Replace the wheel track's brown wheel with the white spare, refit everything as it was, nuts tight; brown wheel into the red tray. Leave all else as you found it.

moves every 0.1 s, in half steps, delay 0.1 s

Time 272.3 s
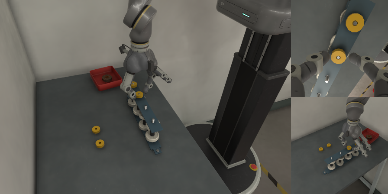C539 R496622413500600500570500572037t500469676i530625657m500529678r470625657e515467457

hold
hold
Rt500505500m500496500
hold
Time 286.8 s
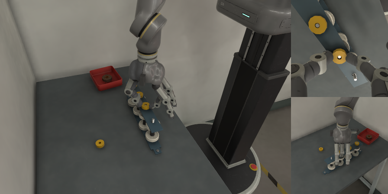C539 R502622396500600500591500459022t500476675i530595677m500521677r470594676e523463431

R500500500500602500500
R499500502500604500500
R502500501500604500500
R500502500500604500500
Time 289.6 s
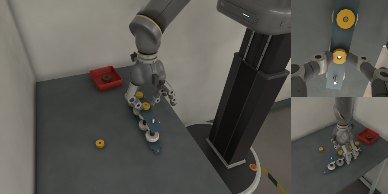C539 R502622396500600500595500531023t500476675i530595677m500521677r470594676e562477379

R500502500500530500500
R500500500500508500500
hold
hold
R502500501t500506498m500492497
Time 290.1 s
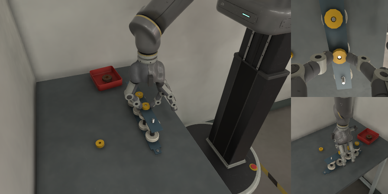C539 R502622396500600500598500518022t500476675i530595677m500521677r470594676e563478377

R502498501t500501500m500499500
Rt500499500m500501500
R502500501500496500500t500497500m500503500
R502500501500478500500t500496500m500504500
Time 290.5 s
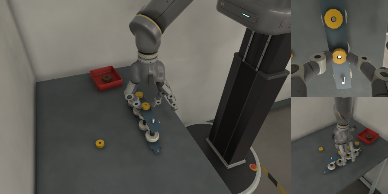C539 R502622396500600500598500519027t500474676i530595677m500523678r470594676e563477378

R501500503500454500500t500496500i500509496m500505500r500509496
R499498502500424500500t500496500i500517491r500519490
R500498500500402500500i500521487m500503500r500520489
R500500500500394500500i500519487r500518488
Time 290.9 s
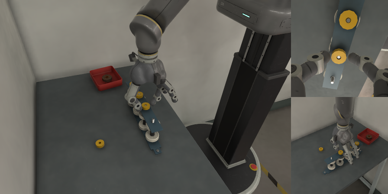C539 R502622396500600500574500567036t500469676i530609669m500528678r470610668e558473383

R499500502500392500500r500513490
R497500501500392500500i500509493r500509492
R500500500500394500500i500505496r500506495
R500498500500394500500
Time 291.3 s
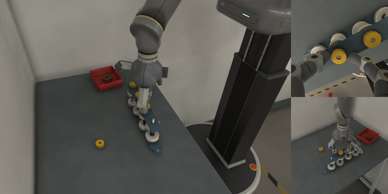C539 R502622396499600500500500600037t500469676i530623659m500529678r470623658e550467392

R500498500501394498500i500502498
R500500500501394498500
R500500500498394499500
R498500499498394499500
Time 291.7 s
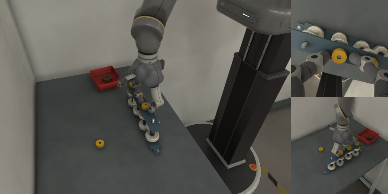C539 R502622396500600500426500567037t500469676i530624657m500529678r470625657e543463401

R499500502500394500500
R500500500500394500500
R501498498500394500500
R500498500500394500500
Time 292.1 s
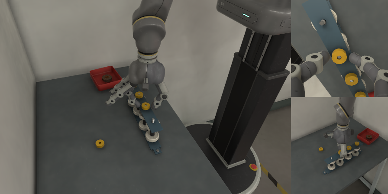C539 R502622396499600500400499491037t500469676i530625657m500529678r470625657e537461409

R500500500501394498500
R500502500501394498500
R500500500500394500500
R500500500500396500500
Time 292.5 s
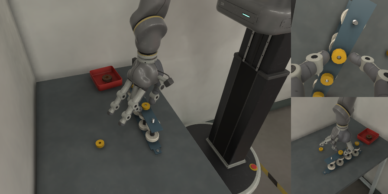C539 R502622396500600500440500420037t500469676i530625657m500529678r470625657e533461415

R502500501500394500500
R503500499500394500500
R502500501501394498500
R502500501501394498500
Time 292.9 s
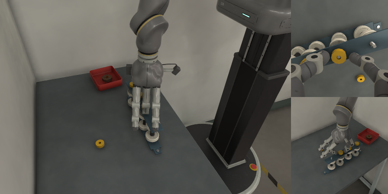C539 R502622396500600500519500402037t500469676i530625657m500529678r470625657e528461422

R500500500500394500500
R500500500500394500500
R500500500500394500500e483506529
R499500502500394500500
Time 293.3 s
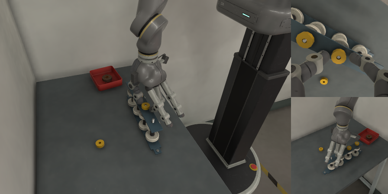C539 R502622396500600500585500448037t500469676i530625657m500529678r470624657e524463429

R502500501500394500500
R502500501500394500500
R500500500500394500500
R499500502500394500500
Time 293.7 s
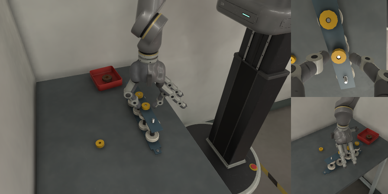C539 R502622396500600500596500528037t500469676i530625657m500529678r470624657e520465437

R499500502500398500500
R500500500500418500500
R500500500500440500500
R500500500500468500500
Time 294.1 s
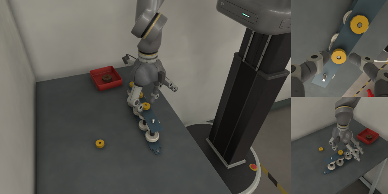C539 R502622396499600500560500580037t500469676i530625657m500529678r470624657e517467443

hold
hold
Rt500504500m500497500
Rt500505500m500496500
Rt500505500m500496500
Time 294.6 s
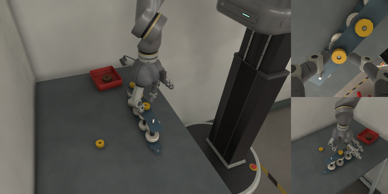C539 R502622396499600500557500582033t500471676i530625657m500527678r470624657e517467443

Rt500505500m500496500
Rt500505500m500496500
Rt500501500m500496500
Rt500502499m500499499
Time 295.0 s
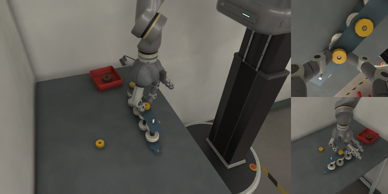C539 R502622396499600500557500582026t500474676i530625657m500523678r470624657e517467443

Rt500506498i500496503m500493498r500498502
Rt500511496i500493506m500487495r500494505
Rt500512496i500493506m500484495r500492507
R502500501500504500500t500512496i500492506r500492507
R502498501500524500500i500492506m500485495r500492506
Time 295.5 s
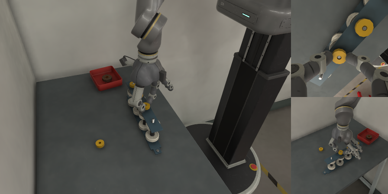C539 R502622396499600500558500581023t500475676i530617663m500521677r470618663e517467443

R500498500501548498500i500492506r500492506
R500500500501574498500i500492505r500493505
R502500501500596500500i500492505r500493505
R502500501499606502500i500492505r500496503
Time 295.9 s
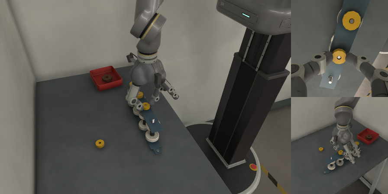C539 R502622396500600500587500549023t500475676i530608669m500521677r470610669e518466441

R501500498500608500500i500492505
R500498500500608500500
R500500500500608500500e522488460
R501500498500606500500
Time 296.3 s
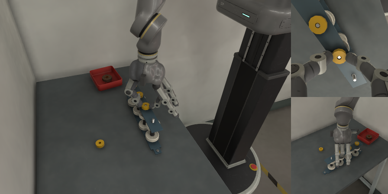C539 R502622396500600500591500458023t500476676i530600675m500521677r470607671e523463431

R501500498500606500500
R500500500500606500500
R500500500500608500500
R500500500500608500500
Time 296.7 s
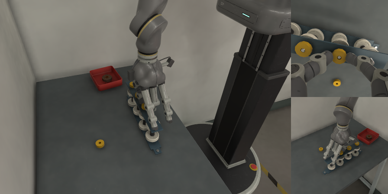C539 R502622396500600500531500405023t500476676i530599675m500521677r470607671e527462424

R500500500500606500500
R500500500500606500500
R500500500500606500500
R500500500500606500500
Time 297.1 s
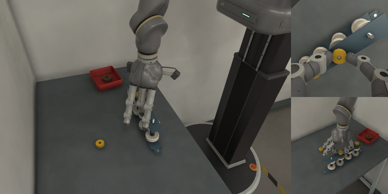C539 R502622396500600500450500413023t500476676i530599675m500521677r470607671e531461417

R500500500500606500500
R500500500500608500500
R499500502500608500500
R499500502500606500500
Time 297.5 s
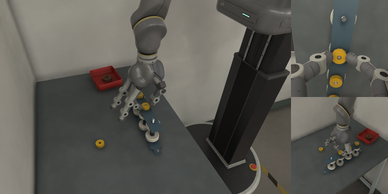C539 R502622396500600500405500469023t500476676i530599675m500521677r470607671e535461412

R500500500500606500500
R500500500500606500500
R502500501500606500500
R502500501500606500500
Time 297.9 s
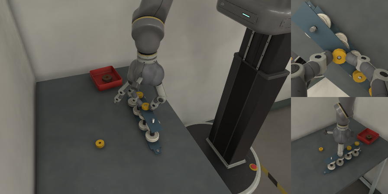C539 R502622396500600500418500558023t500476676i530599675m500521677r470607671e541463403

R502500501500606500500
R502500501500606500500e537516453
R502500501500606500500
R502500501502606501500
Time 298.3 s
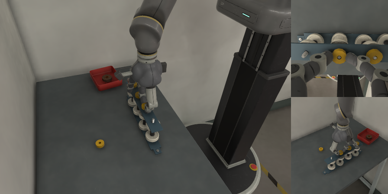C539 R502623396500600500477500597023t500476676i530599675m500521677r470607671e546465396

R502500501502606501500
R502500501500606500500
R502500501500606500500
R502500501500606500500
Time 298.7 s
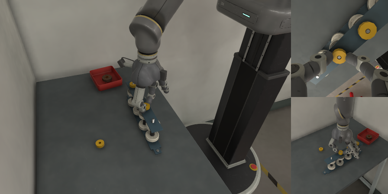C539 R502623396500600500565500576023t500476676i530599675m500521677r470607671e557472384

R502500501500604500500
R502500501500584500500
R502500501500558500500
R502500501500530500500
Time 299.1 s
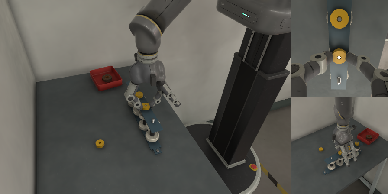C539 R502623396500600499598500522023t500476676i530599675m500521677r470607671e563477378

hold
R502500501500500500500
hold
Rt500509497m500488496r500501499
R502498501t500503499m500496499r500501500
Rt500499500m500501500
Rt500498500m500502500r500501499
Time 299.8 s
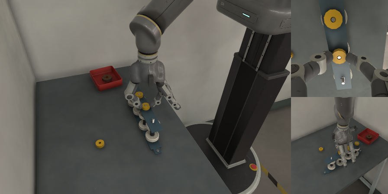C539 R502622396500600500598500518024t500475676i530599675m500522678r470606672e563478378

R500498500500496500500t500497500m500503500
R500498500500478500500t500496500m500504500r500499501
R500498500500452500500t500496500i500512493m500505500r500509494
R499500502502424501500i500515491r500513491
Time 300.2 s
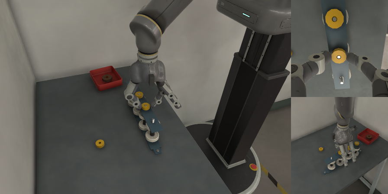C539 R502622396500600500597500525030t500472676i530599675m500524678r470607671e562477378

R499500502500404500500i500514491m500503500r500509494
R500500500500394500500i500510493r500506495
R500498500500392500500i500506495r500505495
R500500500500392500500i500506495r500508493
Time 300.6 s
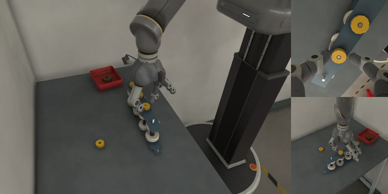C539 R502622396500600500550500587037t500469676i530614666m500528678r470617663e554469387

R499500502500394500500i500505496
R497498501500394500500i500505496
R500500500501392498500i500505496
R500500500501394498500i500505496
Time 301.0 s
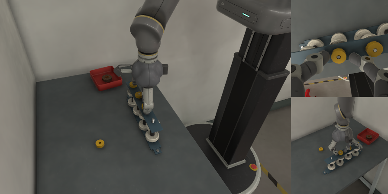C539 R502622396500600500469500595037t500469676i530619662m500529678r470624657e547465396

R500500500500394500500i500505495
R498498499498394499500i500504496
R500498500498394499500i500504496
R500500500500394500500
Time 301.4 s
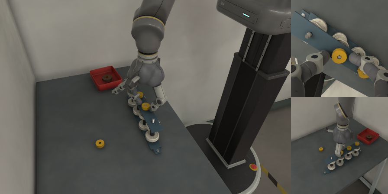C539 R502622396500600500409500541037t500469676i530621660m500529678r470624657e540462405

R500500500500394500500
R501500498500394500500
R500500500501394498500
R500500500501394498500
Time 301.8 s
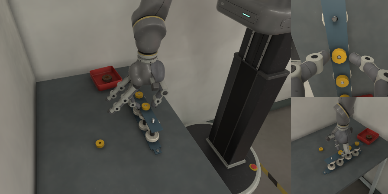C539 R502622396500600500408500460037t500469676i530621660m500529678r470624657e535461412

R500500500500394500500i500505496
R500500500500396500500
R502500501500394500500
R503500499500394500500i500501499
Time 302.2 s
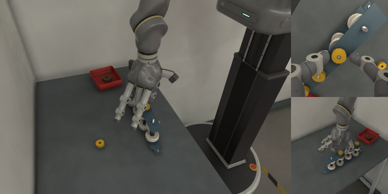C539 R502622396500600500467500406037t500469676i530625657m500529678r470624657e530461418

R502500501500394500500
R502500501501394498500
R500500500501394498500
R500500500500394500500
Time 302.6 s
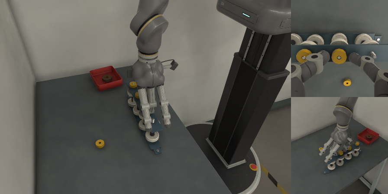C539 R502622396500600500548500412037t500469676i530625656m500529678r470624657e526462426

R499500502500394500500
R501500503500394500500
R500500500498394499500
R500500500500394500500
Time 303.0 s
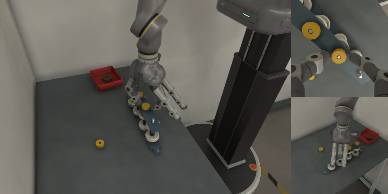C539 R502622396500600500594500466037t500469676i530625656m500529678r470624657e523463432

R499500502500394500500
R502500501500394500500
R500500500500398500500
R500500500500416500500
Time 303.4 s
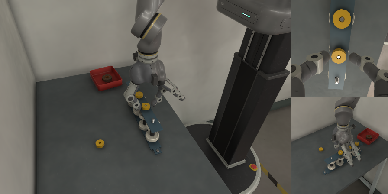C539 R502622396500600500583500555037t500469676i530625656m500529678r470624657e517467441

R500500500500440500500
R500500500500470500500
R500500500
R500500500500500500500
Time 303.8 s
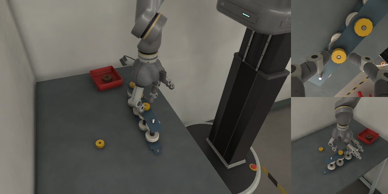C539 R502622396500600500557500582037t500469676i530625656m500529678r470624657e516468444

hold
Rt500505500m500496500
hold
Rt500505500m500496500
Rt500505500m500496500
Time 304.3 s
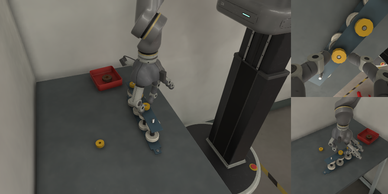C539 R502622396500600500557500582030t500472676i530625656m500526678r470624657e516468443

Rt500505500m500496500
Rt500501500m500496500
Rt500503499i500498501m500497499r500499500
Rt500507497i500495504m500490496r500494505
Rt500512496i500493506m500485494r500493506
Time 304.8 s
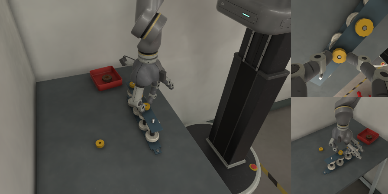C539 R502622396500600500557500582025t500474676i530624658m500522678r470623658e516468443

Rt500512496i500492506r500492506
R502500501500504500500t500512496i500492506m500485495r500492506
R502500501500522500500i500492506r500492506
R502500501500546500500i500492505r500492505
